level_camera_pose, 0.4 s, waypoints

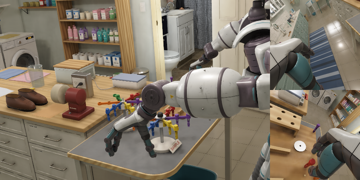R 359 848 2383, -1 100 0, -61 0 79, 41, tips 21 27 153, 34 88 155, 9 88 155. L -68 617 1066, 0 100 0, 94 0 -33, 119, tips 21 14 152, 30 -130 154, 6 -130 154. Base. Camera 952, -3 35 94, 100 9 0
R590712846499600500439500579041t500500500i500500500m500500500 L483654516500600500594500467119t500500500i500500500m500500500 B500500500

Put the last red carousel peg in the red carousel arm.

R590716846501600500439501579030t500506500i500495500m500495500
